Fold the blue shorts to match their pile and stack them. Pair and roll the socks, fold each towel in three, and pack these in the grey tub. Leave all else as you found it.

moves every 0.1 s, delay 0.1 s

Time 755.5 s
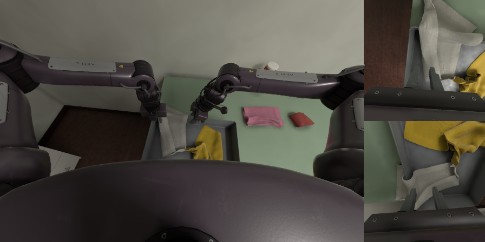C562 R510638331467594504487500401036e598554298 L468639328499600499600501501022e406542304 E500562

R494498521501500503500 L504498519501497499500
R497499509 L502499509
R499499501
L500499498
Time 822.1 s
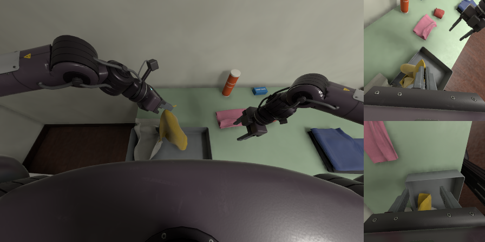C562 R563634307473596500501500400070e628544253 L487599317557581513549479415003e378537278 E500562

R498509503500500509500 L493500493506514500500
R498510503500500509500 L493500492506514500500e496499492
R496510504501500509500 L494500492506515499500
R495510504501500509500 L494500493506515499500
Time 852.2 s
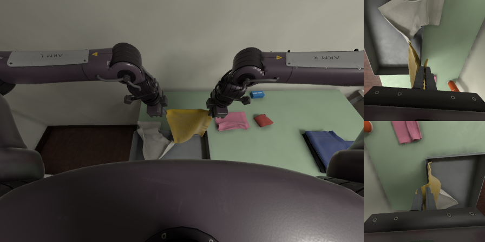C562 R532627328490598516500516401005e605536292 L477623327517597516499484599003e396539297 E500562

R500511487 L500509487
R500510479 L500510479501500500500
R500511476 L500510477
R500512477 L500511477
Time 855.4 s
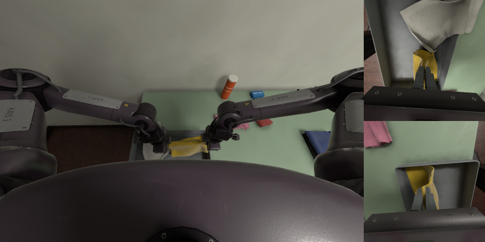C562 R532658302496600509500509400005e599553297 L477656297511599509499491600003e402559301 E500562

R500511510 L500513509498500500500
R500513509498500500500 L500512511498500500500
R500513509 L499512513
R500512511498500500500e493502505 L500511513499500500500
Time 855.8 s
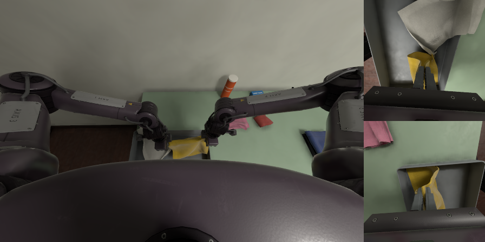C562 R532663307497600505500505400005e597556299 L477662302510599505500495600003e403561301 E500562

R500511512498500500500 L499511513498499500500
R499509513497500500500 L500510513497499500500
R499509513497500499500 L500510514497500500500
R500509514497500499500 L500509514497500501500
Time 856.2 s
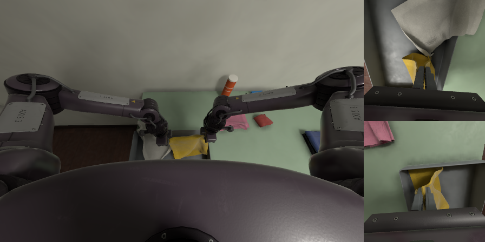C562 R532668313498600502501502400005e594557301 L477667308510599502499498600003e405563302 E500562

R500509514497501499500 L499509514497500501500e511500506
R500509514497500499500 L499509514497500501500
R500509514497500499500 L500509514498500501500
R500509513 L500509513498500501500
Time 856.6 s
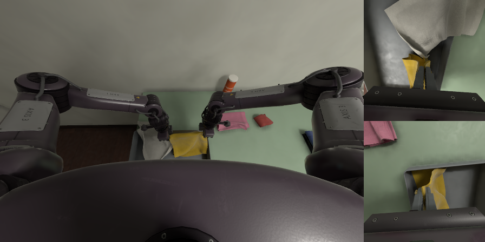C562 R532672319499600497501497400005e589559303 L477672315509600497499503600003e410563304 E500562

R500509512498500500500 L500509512498500501500
R500510511498500499500 L500510511498500500500
R500510510498500499500 L500511510498500500500
R500511509 L499512509
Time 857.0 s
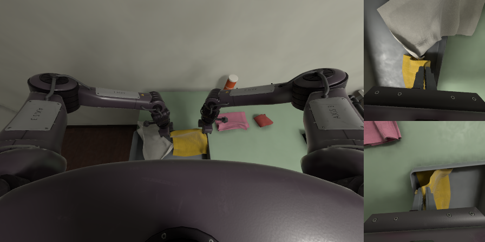C562 R532677325500600494500494400005e584562305 L477676320508600494499506600003e414566305 E500562

R500512507 L499512508
R500514505502500500500 L500514506502500500500
R500515504505500500500 L500515504504500500500
R500512502505500500500 L500512502505500500500
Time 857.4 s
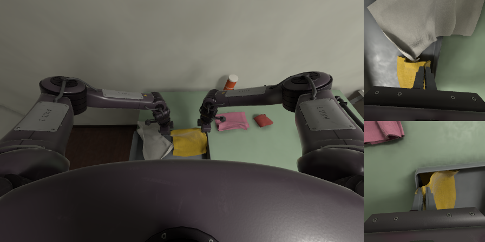C562 R532683328500600495501495400005e582566304 L477682324508600495500505600003e416569305 E500562

R500508501504500500500e495503501 L499508500504500501500
R500504501 L499504500
L500501500501499500500
hold
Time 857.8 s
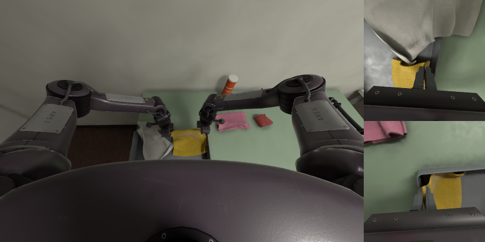C562 R532687329500600500501500400005e581567305 L477686325507600500500500600003e417571305 E500562

hold
hold
R496498498 L496500498
R492498497 L492500498
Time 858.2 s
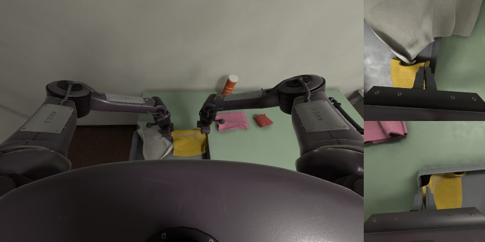C562 R531687329500600500501500400005e581567305 L477686325507600500499500600003e416571304 E500562

R488498496 L488500497
R485499496 L486501497500501500500
R484499496 L485501496
R484498496 L484501496
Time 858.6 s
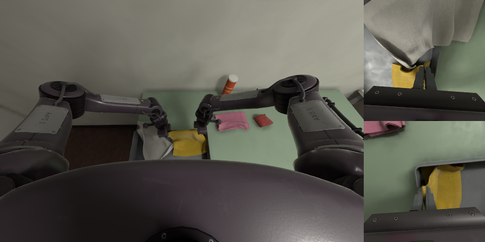C562 R526686328500600500501500400005e578568306 L471687324507600500500500600003e412570303 E500562

R484498496 L484501497e492496498
R485498496 L485501497
R485498496 L486500497
R486498496500501500500 L485500497
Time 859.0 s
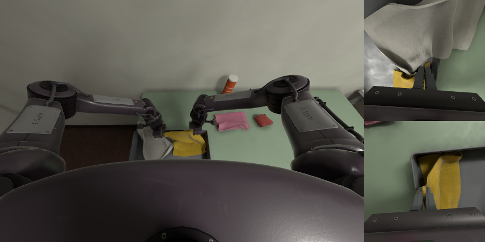C562 R519685327500600500501500400005e573569307 L464687323507600500500500600003e407568301 E500562

R488498497 L489500497
R492499498 L492500498
R497499498
L500500499
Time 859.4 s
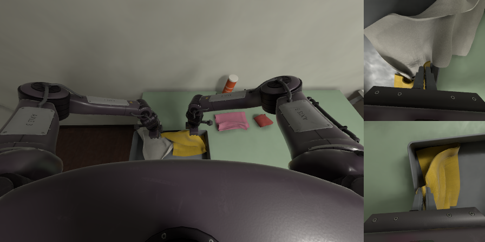C562 R515685326500600500500500400005e571570307 L461687323507600500500500600003e405568300 E500562

hold
hold
hold
hold
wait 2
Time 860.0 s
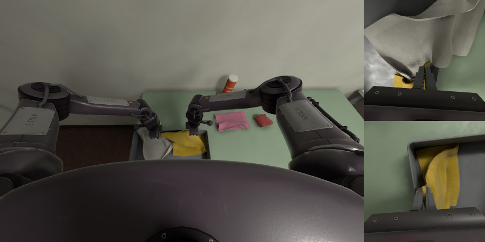C562 R515685326500600500500500400005e571570307 L461687323507600500500500600003e405568300 E500562

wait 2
R503494495 L501493496
R504488491501500501500e507491501 L503486493
R505481488 L505479491501500500500
R506477486501500501500 L506474490501500499500
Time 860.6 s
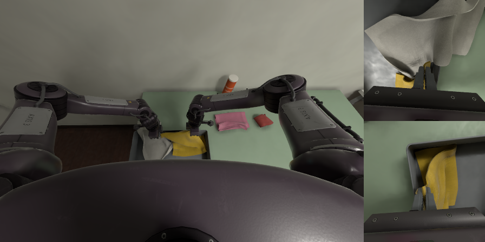C562 R516682324500600501500501400005e575566307 L462684321507600500500500600003e403565299 E500562

R506475487 L505472491501500499500
R505475488501500501500 L505472492e495485500
R505474490502500501500 L505473493501500500500
R505475491 L505473494501500499500
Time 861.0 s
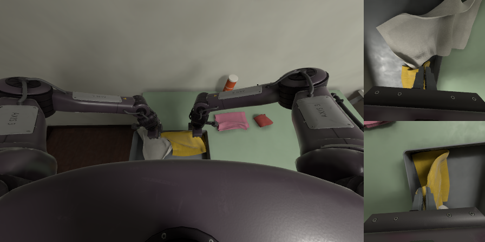C562 R518671319498600502500502400005e582561306 L464672318508600502500498600003e399559298 E500562

R505475492501500501500 L505473495501500499500
R504474493501500501500 L504473495501500499500
R504473495501500501500 L504472497502500499500
R504474498502500501500e510484497 L504472498
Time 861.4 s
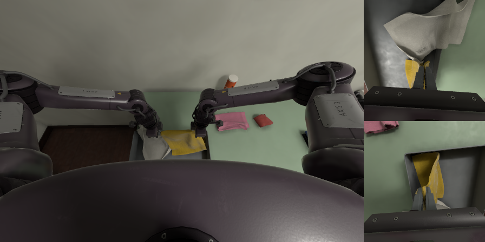C562 R520660316497600504500504400005e588555304 L465660316510599504500496600003e395554296 E500562

R504473499502500501500e509483497 L504472499501500499500e497484499
R503472500501500502500e511485495 L503472500501500498500
R503471502501500502500e510484495 L502471502501500498500
R503471502501500502500 L502471502501500498500
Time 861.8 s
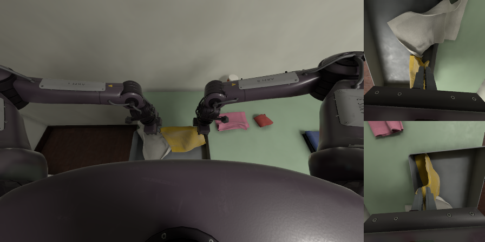C562 R522648316494600506500506400005e592547302 L467647316512599506500494600003e393547295 E500562

R503471504502500502500 L503471504502500498500
R503471505502500502500 L503472505502500498500
R502472505502500502500 L502472506501500498500
R502473506502500502500 L502473506502500498500
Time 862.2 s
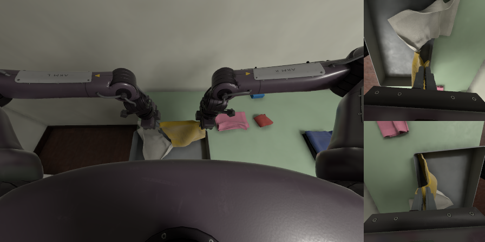C562 R523635319491599509500509400005e597541299 L468635319515598508500492600003e390543292 E500562

R501475507502500502500 L501475507502500498500
R502476508502500502500 L501477509502500498500
R501478510503500502500 L501477513503501498500
R501479512503500502500 L501479517503501499500
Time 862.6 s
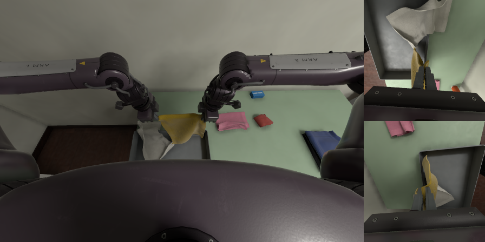C562 R523624322488599511500511401005e601537296 L468624323518598511500489599003e388539290 E500562

R500480514503500501500e501489497 L501480521503500499500e503488502
R500481515504500501500 L501482522504500499500
R500485513504500501500 L501485518504500499500
R500490508 L500490512
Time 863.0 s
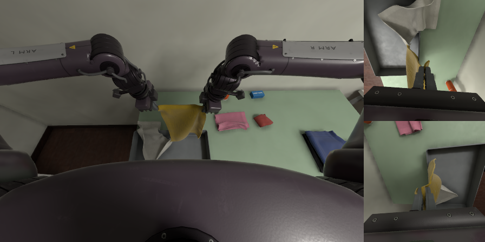C562 R523616329486598516500516401005e601533294 L469616332520597515500484599003e389535290 E500562

R500495504 L500495506
hold
R501499499
R501499498501500501500
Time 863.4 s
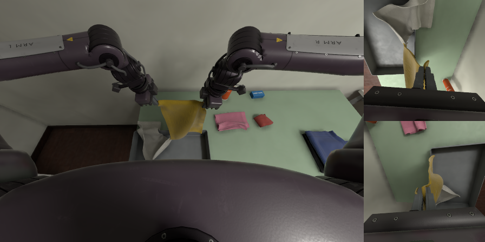C562 R523615331486598517500517401005e601533294 L469614335520597516500483599003e390535290 E500562

L500499498
hold
hold
hold
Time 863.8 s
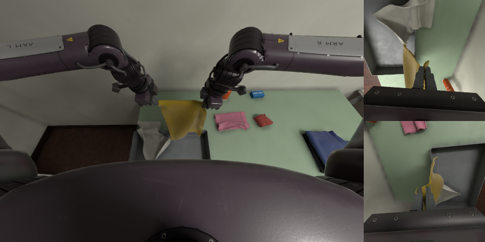C562 R524615331485597517500518402005e602533294 L469614334520597516500483599003e389535290 E500562

hold
hold
hold
hold
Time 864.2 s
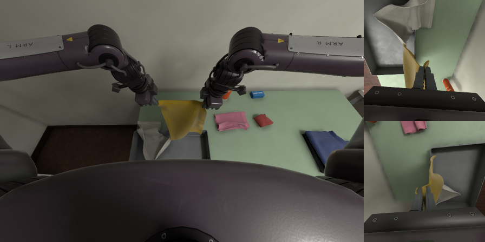C562 R524615331485597517500518402005e602533294 L469614334520597516500483599003e390535290 E500562

hold
R500499499
hold
hold
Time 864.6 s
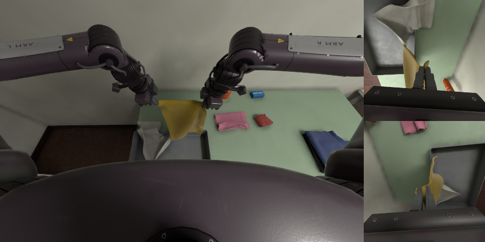C562 R524615331485597517500518402005e602533294 L469614334520597516500483599003e389535290 E500562

L500499499501500499500
hold
hold
hold
